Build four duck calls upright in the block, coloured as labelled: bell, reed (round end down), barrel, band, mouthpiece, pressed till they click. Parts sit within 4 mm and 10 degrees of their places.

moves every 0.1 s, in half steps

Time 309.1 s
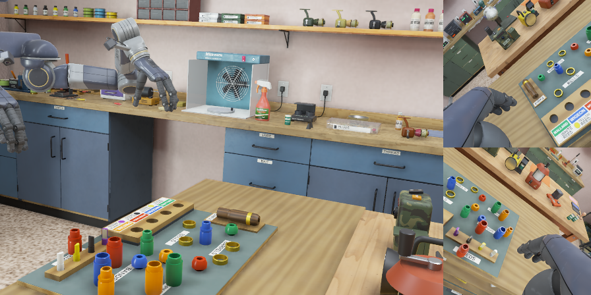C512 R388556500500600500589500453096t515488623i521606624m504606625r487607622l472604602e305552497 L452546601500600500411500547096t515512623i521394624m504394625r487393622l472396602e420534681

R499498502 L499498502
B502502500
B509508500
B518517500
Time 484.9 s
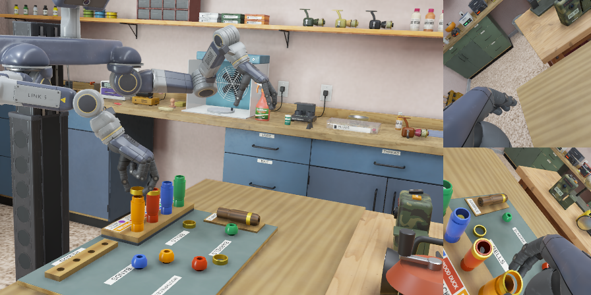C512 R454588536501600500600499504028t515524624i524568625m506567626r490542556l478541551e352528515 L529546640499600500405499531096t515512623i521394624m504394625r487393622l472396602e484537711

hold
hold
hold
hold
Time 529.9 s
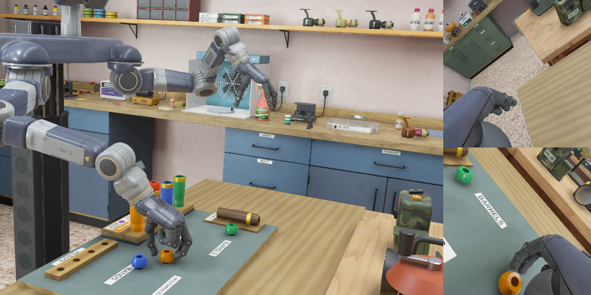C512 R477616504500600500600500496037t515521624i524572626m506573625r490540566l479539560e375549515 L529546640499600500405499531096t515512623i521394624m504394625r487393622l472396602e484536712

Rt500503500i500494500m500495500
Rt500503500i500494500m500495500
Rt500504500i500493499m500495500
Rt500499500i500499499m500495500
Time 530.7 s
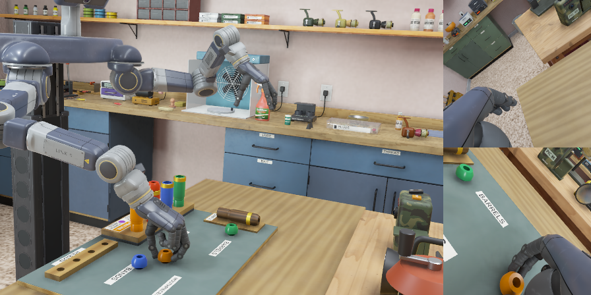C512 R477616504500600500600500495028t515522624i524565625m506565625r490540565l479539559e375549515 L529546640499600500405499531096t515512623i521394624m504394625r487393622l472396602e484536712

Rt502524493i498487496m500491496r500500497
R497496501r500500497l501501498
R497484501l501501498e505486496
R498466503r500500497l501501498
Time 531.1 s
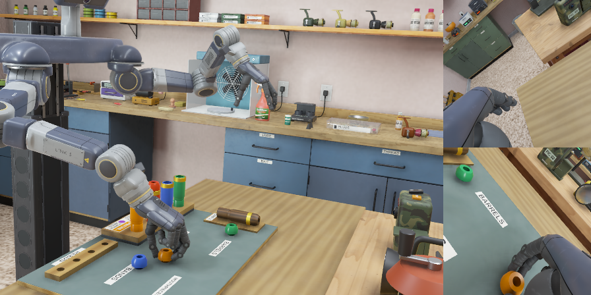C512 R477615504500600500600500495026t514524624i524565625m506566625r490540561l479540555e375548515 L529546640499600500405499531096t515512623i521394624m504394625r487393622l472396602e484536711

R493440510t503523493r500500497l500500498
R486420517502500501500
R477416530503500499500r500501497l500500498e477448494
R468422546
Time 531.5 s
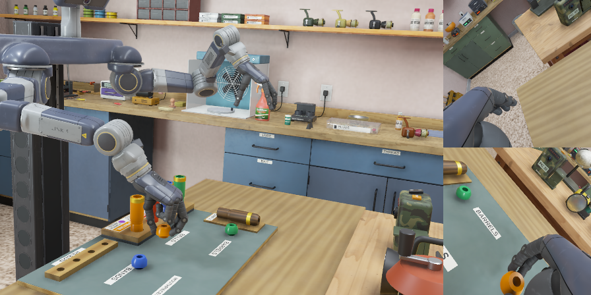C512 R474600508500600501600500495026t514524624i525565625m506566625r491540558l479540553e371539513 L529546640499600500405499531096t515512623i521394624m504394625r487393622l472396602e484536711

R459434557
R453446565502500501500t504524493i497486496m499489496r499501499l500501499
R450456570503500499500t504527491i497484495m499488495e458458505
R449464574t505531489i497483494m499487494r499501499l500501499e458458508
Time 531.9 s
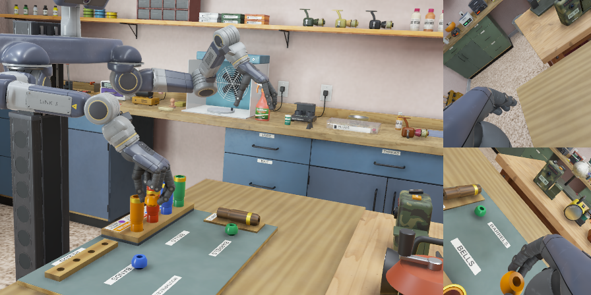C512 R465588521501600502600499495026t515524624i524565626m506566625r490542557l478541552e360529514 L529546640499600500405499531096t515512623i521394624m504394625r487393622l472396602e484536711

R450478573t504532488i497482493m500486494r500501499e461472507
R454490563503500499500t504532489e473480508
R469504542
R484514523
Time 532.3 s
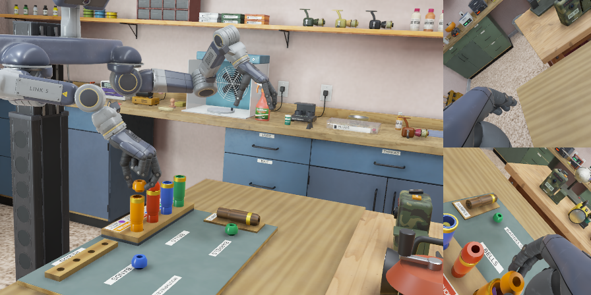C512 R456585534501600503600499495026t515524624i524565625m506565625r490542556l478542551e353523515 L529546640499600500405499531096t515512623i521394624m504394625r487393622l472396602e484536711

R493510510502498501500
hold
R499500502502500501500
hold
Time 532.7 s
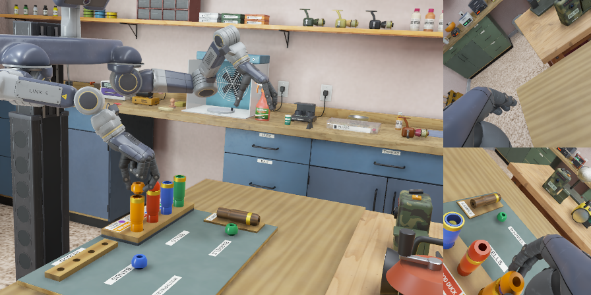C512 R455587536501600504600499496026t515524624i524565625m506565625r490542556l478542551e353524515 L529546640499600500405499531096t515512623i521394624m504394625r487393622l472396602e484536711

hold
R496500499
R497504498503500499500
R496508499
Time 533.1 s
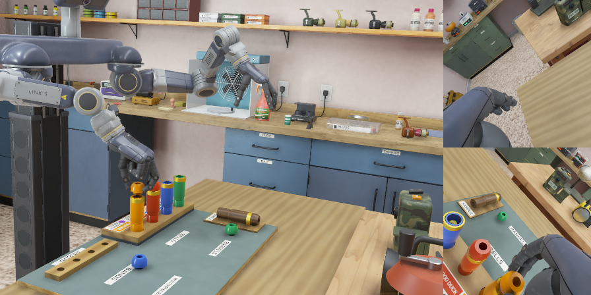C512 R455587536501600505600500495026t515524624i524565625m506565625r490542556l478542551e353525515 L529546640499600500405499531096t515512623i521394624m504394625r487393622l472396602e484536711

R497510501
R497508501
R499508502
R499510502
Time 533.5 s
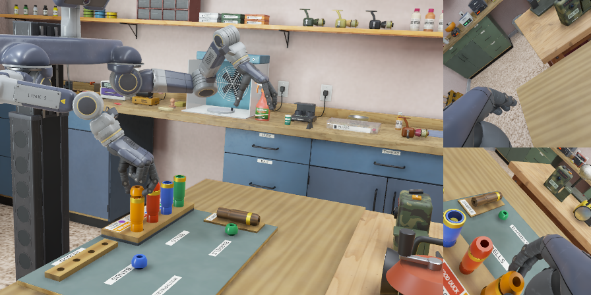C512 R455589535501600505600500495026t515524624i524565625m506565625r490542556l478542551e352526515 L529546640499600500405499531096t515512623i521394624m504394625r487393622l472396602e484536711

R499510502
R497508501
R497510501
R497516501
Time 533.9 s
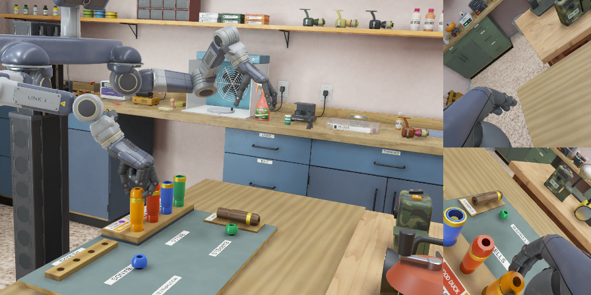C512 R455591536501600505600499495026t515524624i524565625m506565625r490542556l478542551e353527515 L529546640499600500405499531096t515512623i521394624m504394625r487393622l472396602e484536711

R498520499i498482494m499487495
R498522499
R496526499
R496530499e506506499
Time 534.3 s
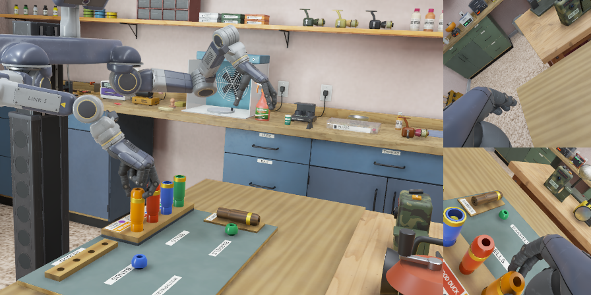C512 R455591535502600505600498495025t515524624i525564625m506565624r490542556l478542551e353528515 L528546640499600500405500531096t515512623i521394624m504394625r487393622l472396602e484536711

R496534499
R496538499
R494540501
R499502497500500500500
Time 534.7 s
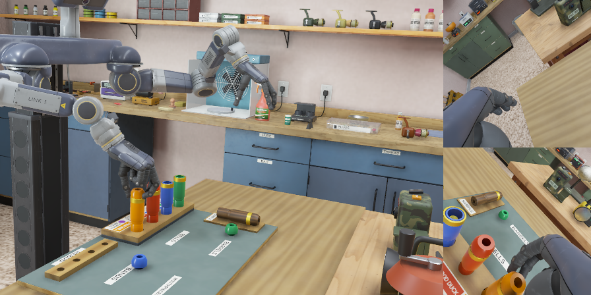C512 R455592536503600504600497495025t514522624i525562625m505563622r490542556l478542551e353528515 L528546640499600500405500531096t515512623i521394624m504394625r487393622l472396602e484536711

R499500497
L499500497
hold
hold
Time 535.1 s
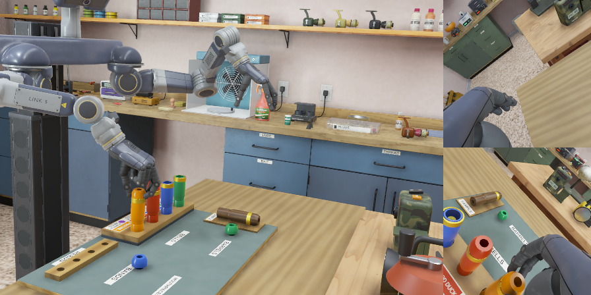C512 R456591535503600504600498496025t515523624i525563625m505564624r490542556l478542551e353528515 L529546639499600500405499531096t515512623i521394624m504394625r487393622l472396602e484537711

hold
hold
R498502499t503526492i497488496m500490496
R498500499t501509498i499496499m500497499
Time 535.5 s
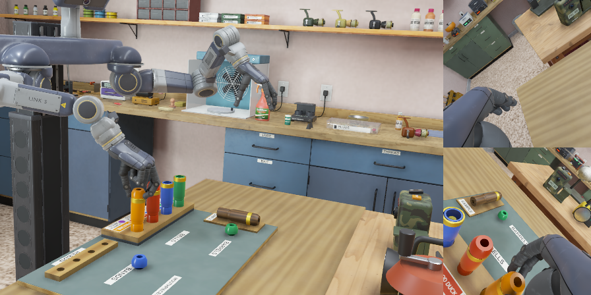C512 R456591535503600504600498496026t515523624i525563625m505564624r490542556l478542551e353528515 L529546640499600500405499531096t515512623i521394624m504394625r487393622l472396602e484537711

R497498501t500499500i500501500m500501500
Rt500498500i500502500m500502500
Rt500497500i500503500m500503500
Rt500497500i500504500m500504500
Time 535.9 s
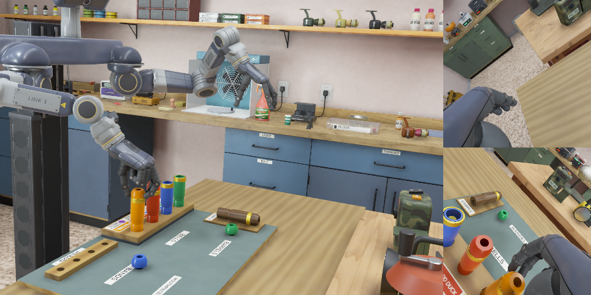C512 R455591535502600505600498496032t515520624i525566625m505567624r490542556l478542551e353528515 L529546640499600500405499531096t515512623i521394624m504394625r487393622l472396602e484537711

Rt500496500i500509500m500508501r500500503l501498502
Rt500498500i499507500m501506501r500499504l501497503
Rt501500500r500498507l500498505
Rt501502500r500500504
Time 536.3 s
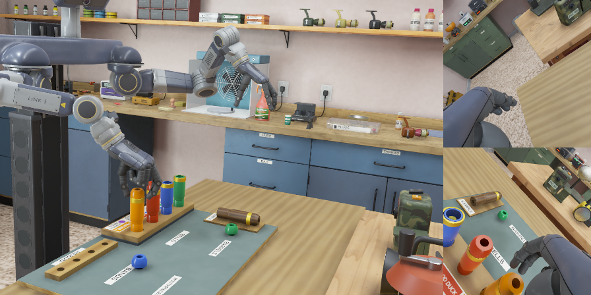C512 R455591535503600505600498495041t515517624i524574625m506573625r490541561l479539555e353528515 L529546640499600500405499531096t515512623i521394624m504394625r487393622l472396602e484536711

R499498502t500499500i500504500m500504500r500500504l500499503
R499484502r500500502l500500502
R500470500r500500502
R500470493t500499500r500500502l501500502e503484502
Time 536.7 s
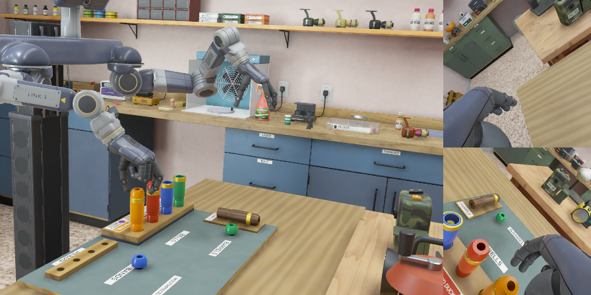C512 R456587535503600505600498496046t515516624i524577625m506577625r490541564l478539558e352526515 L529546640499600500405499531096t515512623i521394624m504394625r487393622l472396602e484536711

R501478481l501500502e503486502
R505502457499500502500r500499501e504510498
R511528437r500499501e509532494
R514546427497500501500
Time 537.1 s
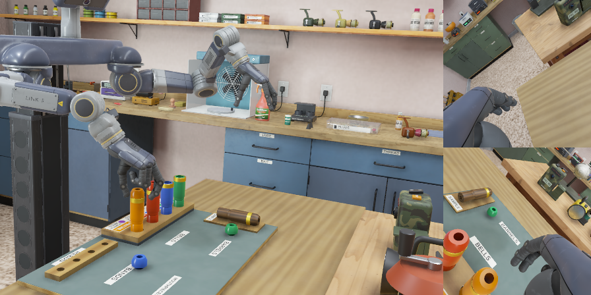C512 R458590524502600504600499496046t515516624i524578625m506577625r490540566l479539560e353528515 L529546640499600500405499531096t515512623i521394624m504394625r487393622l472396602e484537711

R514554423
R514556420497500501500
R513556421496500502500
R513554424e533542498
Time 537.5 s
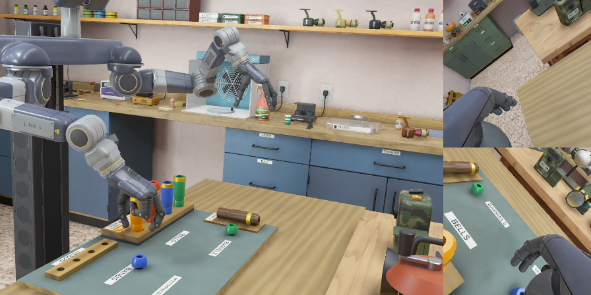C512 R461601508501600502600500496046t515516624i524578625m506577625r490540566l479539560e357539514 L529546639499600500405499531096t515512623i521394624m504394625r487393622l472396602e484537711

R513550429497502501500e532536500
R509538445497502501500
R505524467497500501500
R501510484
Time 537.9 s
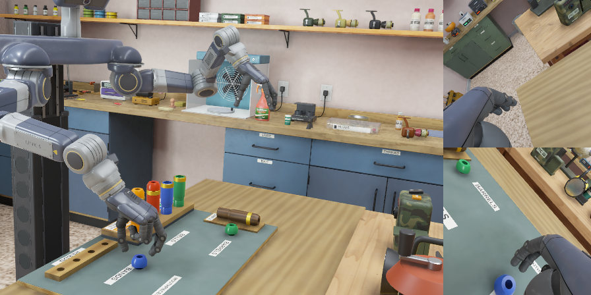C512 R463610496500600501600500495046t515516624i524578625m506577625r490540566l479539560e362546514 L529546639499600500405499531096t515512623i521394624m504394625r487393622l472396602e484536711

L498498503
hold
hold
R499510502
R501522503t500504500i500496500m500497500
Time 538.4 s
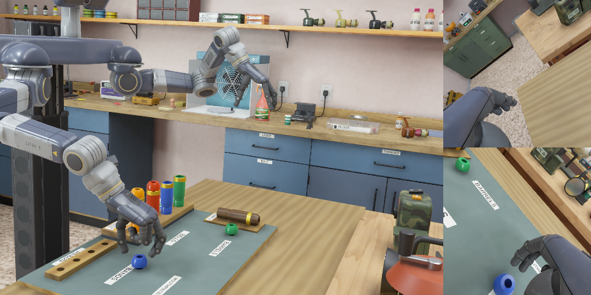C512 R463610495500600501600500495046t515516624i524578625m506577625r490540566l479539560e363547514 L529546640499600500405499531096t515512623i521394624m504394625r487393622l472396602e484536711

R501526503498500499500t500505500i500495500m500496500
R499524502t500505500i500495500m500496500
R497514501t500505500i500495500m500496500
R499504502t500504500i500495500m500496500
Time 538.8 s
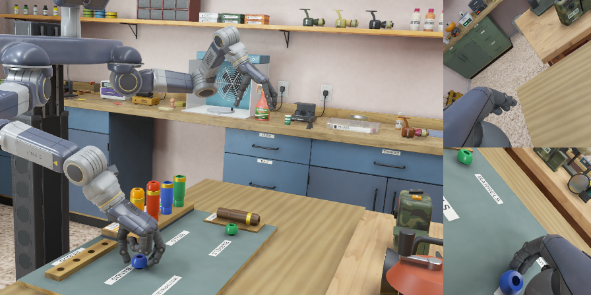C512 R463616495500600500600500495036t515521624i524572625m506573625r490540566l479539560e363550514 L529546640499600500405499531096t515512623i521394624m504394625r487393622l472396602e484536711

Rt500504500i500495500m500496500
Rt500504500i500495500m500496501
Rt500500499i499500500m500496501
Rt500499500m500495500
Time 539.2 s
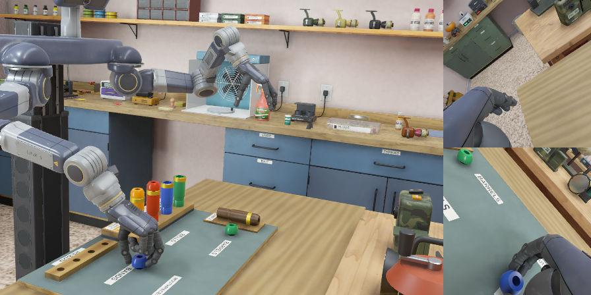C512 R463616495500600500600500495030t515523625i524568626m506568626r490540566l479539560e363550514 L529546640499600500405499531096t515512623i521394624m504394625r487393622l472396602e484536711

Rt501507499i499496499m500497499
Rt502520496i499489498m500493497r500500498l500500498
Rt502522495r500500497
Rt502523493i499488497m500491496l501500497
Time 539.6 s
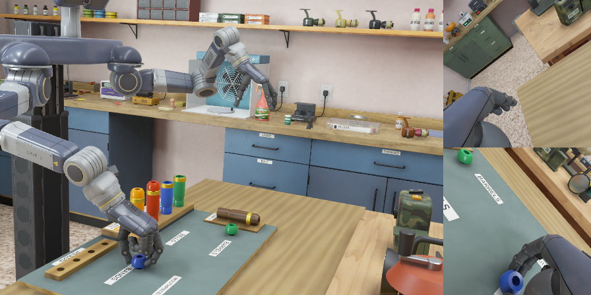C512 R463616495500600500600500495027t515525625i524567626m506567625r490540564l479539558e363550514 L529546640499600500405499531096t515512623i521394624m504394625r487393622l472396602e484536711

R499496502t502524492m499490496r500500497l501501497
R499484502500498500500i498487496r500500497
R499464504500496500500r500500497l500500498e502480497
R500438514500496500500t503524492i498486495m500489495r500500497l500500498e499462494
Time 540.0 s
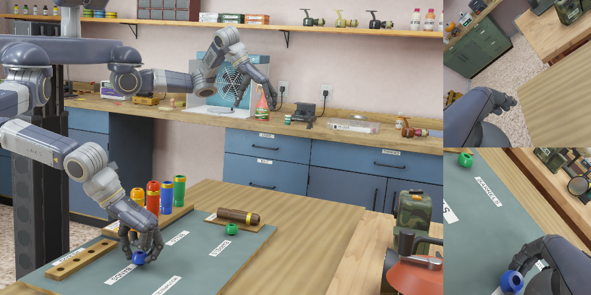C512 R463613496500600500600500497026t514526624i524567626m506567625r490540561l479540555e363548514 L529546639499600500405499531096t515512623i521394624m504394625r487393622l472396602e484536711

R501416527500494500500t503525492l500500498e493454495
R500414546500492500500t503526492r500501497l500501498e493450495
R503420563500492500500t504527491i498486496m500489496l500501498
R504432576500492500500t504529490i498485495m500488495
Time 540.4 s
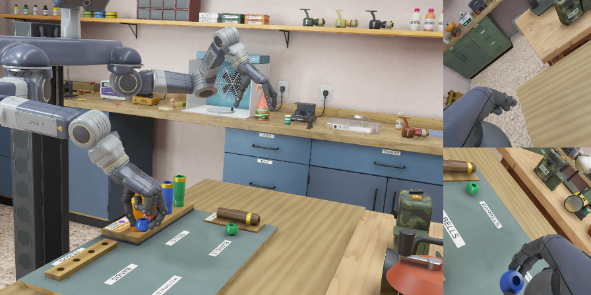C512 R464595505500600500600500502026t514526624i524567625m506567625r491541558l479540553e361537513 L529546640499600500405499531096t515512623i521394624m504394625r487393622l472396602e484537711

R506442584500492500500t504532488i497483495m499486495r499501499l500501499
R505456591502492501500r499501499l500501499e509460501
R508462595500492500500e513458502
R506470597500492500500m500486494r500501499e518462502
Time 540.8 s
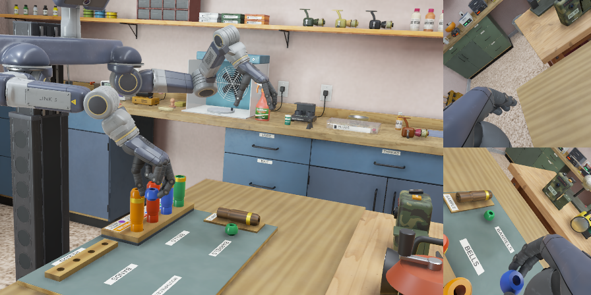C512 R466584524500600499600500508026t514526624i523567625m505567625r490542557l478541551e362528514 L529546640499600500405499531096t515512623i521394624m504394625r487393622l472396602e484536711

R506478601502492501500e525470503
R506482601503492499500e530490502
R506484601501492498500e534506499
R506488601500492500500
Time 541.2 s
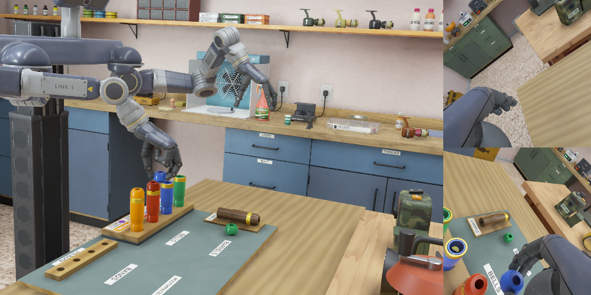C512 R467581543500600500599500513026t514526624i523567625m506567625r490542556l478542551e368524514 L529546640499600500405499531096t515512623i521394624m504394625r487393622l472396602e484537711

R507496599500492500500
R505510591500494500500
R503522577501494498500e548496508
R502528550501494498500
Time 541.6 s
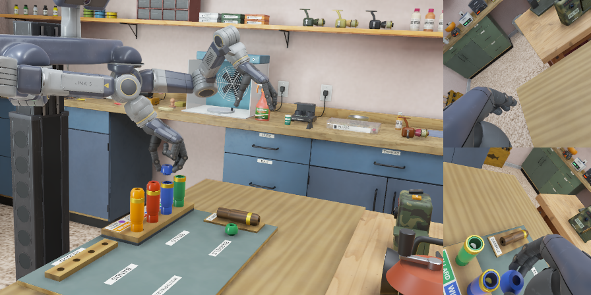C512 R469582566500600500598500519026t514526624i523567625m506567625r490542556l478542551e379522515 L529546640499600500405499531096t515512623i521394624m504394625r487393622l472396602e484537711

R499530523500494500500
R497518508
hold
hold
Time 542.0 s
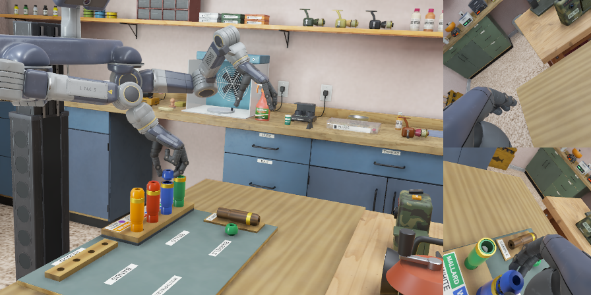C512 R469586569500600500598500522026t514526624i523567625m506567625r490542556l478542551e381524515 L529546640499600500405499531096t515512623i521394624m504394625r487393622l472396602e484537711

hold
R498500499503500499500
R497504498
R496506499503500499500
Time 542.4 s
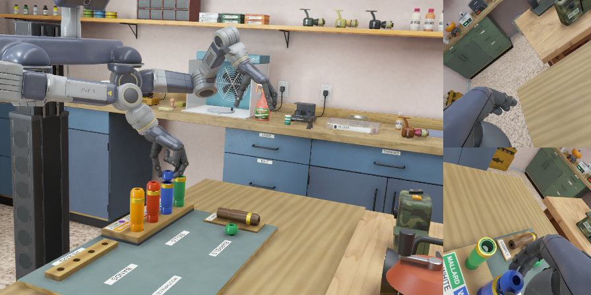C512 R469587569500600501598499522026t514526624i523567625m506567625r490542556l478542551e380525515 L529546640499600500405499531096t515512623i521394624m504394625r487393622l472396602e484537711

R496508499
R497508501
R499510502
R499510502
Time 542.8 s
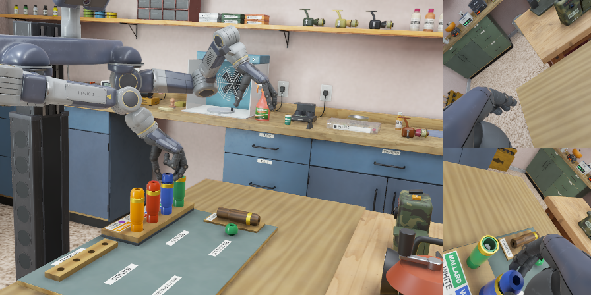C512 R469589569501600502598499522026t514526624i523567625m506567625r490542556l478542551e380527515 L529546640499600500405499531096t515512623i521394624m504394625r487393622l472396602e484537711

R497510501
R497508501
R497510501
R497514501
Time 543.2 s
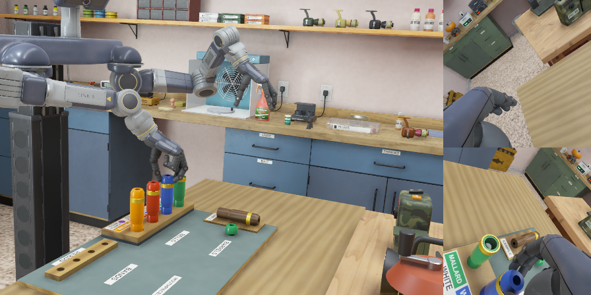C512 R469590569501600502598498522026t514526624i523567625m506566625r490542556l478542551e380528515 L529546640499600500405499531096t515512623i521394624m504394625r487393622l472396602e484536711

R497516498
R497520498
R497524498t505531489i498482494r500501500e503504499
R496528499t504532488i498483494
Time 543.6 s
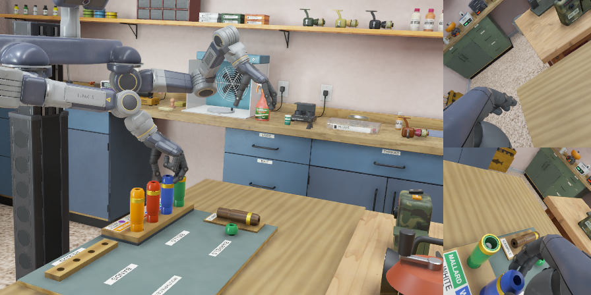C512 R469591569502600502598498522026t514526624i524567625m506566624r490543556l478542551e380528515 L528546640499600500405499531096t515512623i521394624m504394625r487393622l472396602e484537711

R496532499
R496534499
R496538499
R494538498
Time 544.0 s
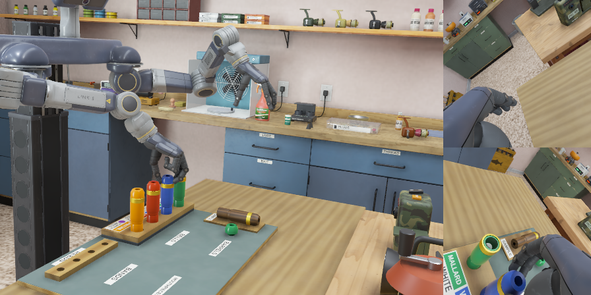C512 R469592569503600502598497522026t514524624i524565624m506564622r490543556l478542551e381528515 L528546640499600500405500531096t515512623i521394624m504394625r487393622l472396602e484537711

R501500498500500500500
hold
hold
hold
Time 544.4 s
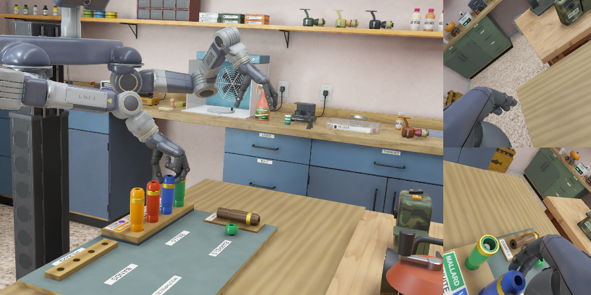C512 R470591569502600502598497522026t514525624i524566625m506566624r490543556l478542551e381529515 L529546639499600500405499531096t515512623i521394624m504394625r487393622l472396602e484537711

hold
hold
hold
R497502501t503525493i498488497m500490497
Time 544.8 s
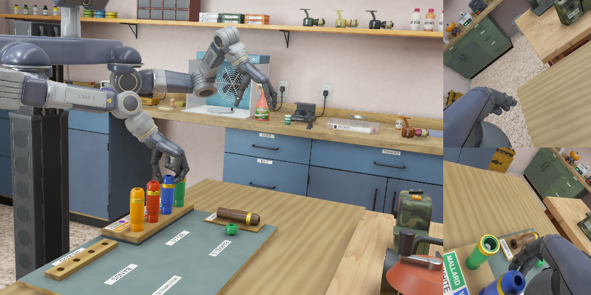C512 R470591569503600502598497522026t514525624i524566625m506566624r490543556l478542551e381529515 L529546640499600500405499531096t515512623i521394624m504394625r487393622l472396602e484536711

R497500501t501509498i499496499m500496499
Rt500499500i500501500m500501500
R497500501t500498500i500502500m500502500 L497500501
Rt500497500i500503500m500503500
Rt500497500i500504500m500504500
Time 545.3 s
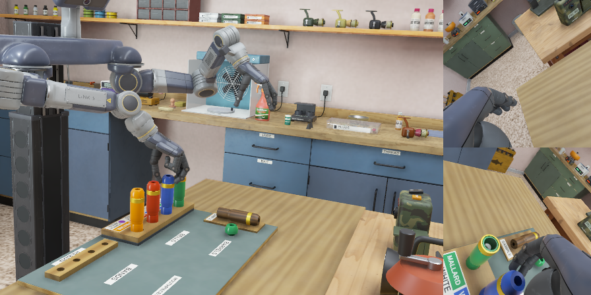C512 R469591569503600502598497522031t514522624i524568625m506568624r490543556l478542551e380528515 L529546640499600500405499531096t515512623i521394624m504394625r487393622l472396602e484537711

Rt501495500i500506500m500506501r500498503l500499501
Rt501497500i500504500r500497504l500498505
Rt501499500r500498506l500499504
Rt500501500i500501500l500499503
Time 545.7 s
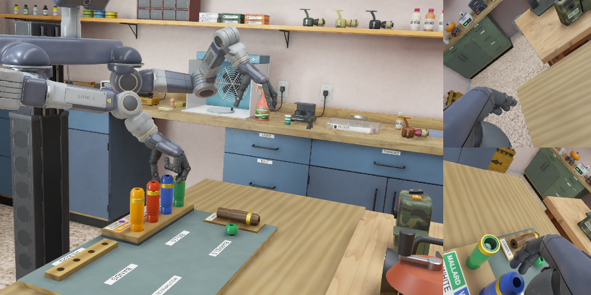C512 R469591569503600502598497522041t515518624i524573625m506574625r490540560l478540555e380529515 L529546640499600500405499531096t515512623i521394624m504394625r487393622l472396602e484537711

R500496500t500498500i500504500m500504500l500500502
R498482499r500500502
R500468500r500500502l501500502e501478503
R506456499500504500500r500500502
